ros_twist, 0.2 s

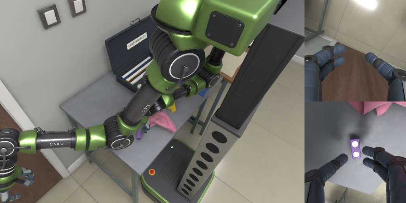R 230 195 867, 0 0 -100, -86 -51 0, 26, tips 0 -22 145, 12 21 146, -12 21 146. L 353 709 968, 0 0 -100, -34 94 0, 37, tips 0 28 146, 12 -26 147, -12 -26 147. Base. Camera -123 614 1761, 36 -52 -77, -78 -62 5

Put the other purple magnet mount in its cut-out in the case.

right_twist: {linear: {x: -0.001, y: 0.003, z: -0.016}, angular: {x: -0.04, y: 0.09, z: 0.05}}
right_gripper: {position: 0.033}
right_thumb: {thumb_x: 0.000, thumb_y: -0.020, thumb_z: 0.000}
right_index: {index_x: 0.000, index_y: 0.019, index_z: 0.000}
right_middle: {middle_x: 0.000, middle_y: 0.022, middle_z: 0.000}
left_twist: {linear: {x: 0.000, y: 0.000, z: 0.000}, angular: {x: 0.00, y: 0.00, z: 0.00}}
left_gripper: {position: 0.037}
left_thumb: {thumb_x: 0.000, thumb_y: 0.000, thumb_z: 0.000}
left_index: {index_x: 0.000, index_y: 0.000, index_z: 0.000}
left_middle: {middle_x: 0.000, middle_y: 0.000, middle_z: 0.000}
cmd_vel: {linear: {x: 0.000, y: 0.000}, angular: {z: 0.00}}
